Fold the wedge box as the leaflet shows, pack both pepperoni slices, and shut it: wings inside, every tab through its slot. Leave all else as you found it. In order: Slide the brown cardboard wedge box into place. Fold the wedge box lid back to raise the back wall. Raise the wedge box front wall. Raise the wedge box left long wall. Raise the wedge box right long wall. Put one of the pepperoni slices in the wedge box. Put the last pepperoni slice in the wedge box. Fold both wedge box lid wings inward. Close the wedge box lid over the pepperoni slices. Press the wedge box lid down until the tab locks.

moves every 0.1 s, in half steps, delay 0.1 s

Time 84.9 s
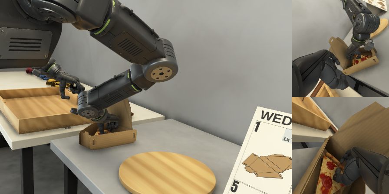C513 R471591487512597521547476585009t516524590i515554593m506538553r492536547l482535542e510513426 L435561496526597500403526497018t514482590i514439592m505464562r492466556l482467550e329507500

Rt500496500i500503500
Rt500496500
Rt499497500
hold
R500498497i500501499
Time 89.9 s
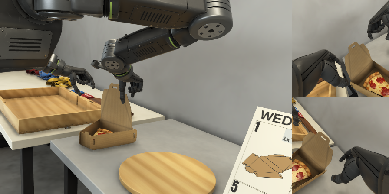C513 R489549469501596526552477582029t513511605i513567605m506537562r492533555l482533550e533484396 L447550497549587502431540439031t513492605i513433606m505464562r492466556l482467550e335532485

R483492536552526527500i500504500m500500501l500499500 L547486504481448479500t500499500i500502500
R482514545546522522500l500500501e483572524 L552508505486458483500t500493499i500509499m500500499r500500499l501500499
R482536552534516517500i500502500e476576534 L558530505490470487500t500499500i500501500m500499500r499500500l501500500
R485554555e472578532 L556548507i500497500m500499500
R489552547511506504500 L545546505t500502500m500500501
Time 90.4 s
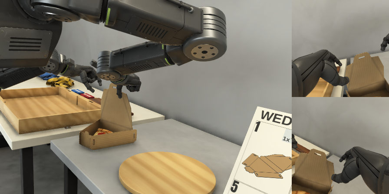C513 R486548477493583556569464563027t513512605i513567605m506537563r492533556l482533550e531496397 L457549499558581509460538417023t513486604i513438605m505463562r492466555l482467550e350548470

L527532502
R494518512 Lr501500500
hold
hold
L499500498
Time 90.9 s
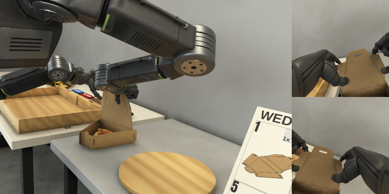C513 R485554483493580560571462559028t513512605i513567605m506537563r492533556l482533550e528504400 L463555500559580510464538415028t513488605i513433606m505463563r492466556l482467550e356551467

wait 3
R496500498
L499498498
R496500501
R497498500
hold
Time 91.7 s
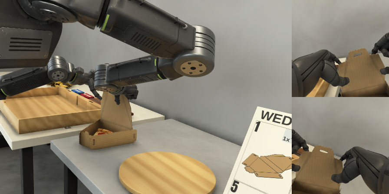C513 R484555484493580560571462559028t513512605i513567605m506537563r492533556l482533550e528505401 L463555500559580510464538415028t513488604i513433606m505463563r492466556l483467550e356551467

R499498498
hold
R498498497501500502500 L498498497499498498500
R490498487504504512500 L491498489489494493500
R484500477505508526500 L483498478477490487500e486504476
R478500469508514542500e498534458 L476500470462484481500e483506462
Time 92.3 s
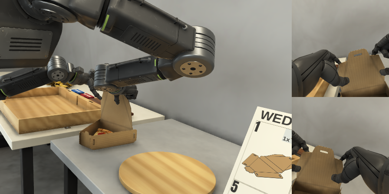C513 R484554483491579560573464558028t513512605i513567605m506537563r492533556l482533550e528505400 L462555499560579509466536413028t513488604i513433606m505463563r492466556l483467550e356552466

R476500466508520555500e496544447 L474500464449480477500e487508454
R476500466506524562500e492554438 L476500466440476476500
R477500467505526567500e487552439 L477502467437474476500
R475506469507528563500e479562438 L480504468443472473500
R472510468512532557500e464576439 L478510466449468471500
